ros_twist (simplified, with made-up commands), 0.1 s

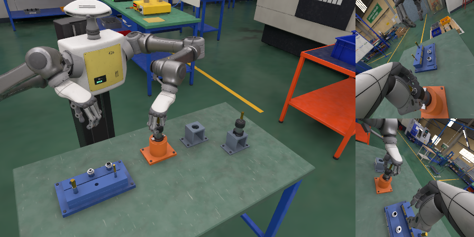R 547 -350 253, 0 0 -100, 92 39 0, 30, tips 15 28 134, 25 74 135, 7 74 135, -11 74 131. L 639 -108 147, 1 1 -100, -28 96 1, 33, tips 14 -25 134, 26 -74 135, 6 -75 135, -11 -46 60. Base. Camera 1235 -666 774, -54 61 -58, 73 68 4

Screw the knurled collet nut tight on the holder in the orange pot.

right_twist: {linear: {x: 0.000, y: 0.000, z: 0.000}, angular: {x: 0.00, y: 0.00, z: 0.00}}
right_gripper: {position: 0.030}
right_thumb: {thumb_x: 0.000, thumb_y: 0.000, thumb_z: 0.000}
right_index: {index_x: 0.000, index_y: 0.000, index_z: 0.000}
right_middle: {middle_x: 0.000, middle_y: 0.000, middle_z: 0.000}
right_ring: {ring_x: 0.000, ring_y: 0.000, ring_z: 0.000}
left_twist: {linear: {x: 0.005, y: 0.002, z: 0.008}, angular: {x: 0.01, y: 0.01, z: -1.89}}
left_gripper: {position: 0.018}
left_thumb: {thumb_x: 0.000, thumb_y: 0.000, thumb_z: 0.000}
left_index: {index_x: 0.000, index_y: 0.000, index_z: 0.000}
left_middle: {middle_x: 0.000, middle_y: 0.000, middle_z: 0.000}
left_ring: {ring_x: 0.000, ring_y: 0.000, ring_z: 0.000}
cmd_vel: {linear: {x: 0.000, y: 0.000}, angular: {z: 0.00}}
